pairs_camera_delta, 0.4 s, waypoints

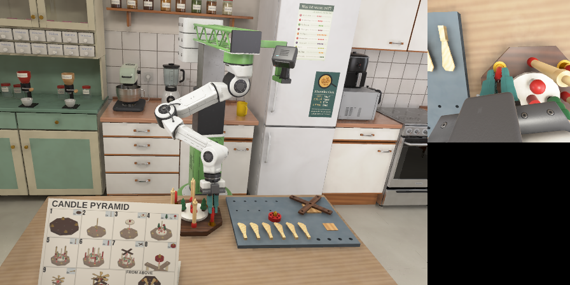R -4 274 1345, 0 99 11, -96 3 -26, 13. Base. Camera 834, 6 -93 -36

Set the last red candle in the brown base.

position x=-1 y=+13 z=+5 rotation rx=+0.0 ry=+0.0 rz=+0.0 grip=-12 | base forward=+0 left=+0 turn_left=+0.0
